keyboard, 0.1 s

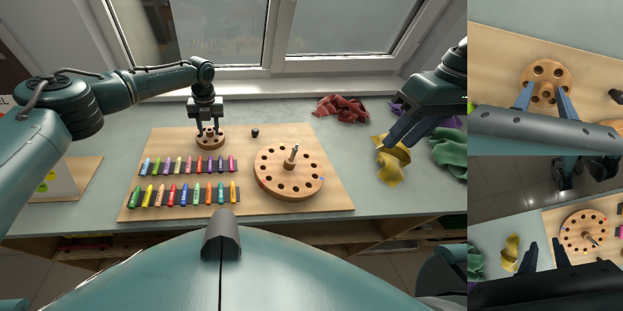R 321 234 245, 0 100 0, -100 0 -5, 29. L -87 411 477, 1 100 0, 100 -1 5, 43. Base. Head -3 49. Camera 466, 0 75 66, 100 0 0

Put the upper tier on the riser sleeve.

L> x25
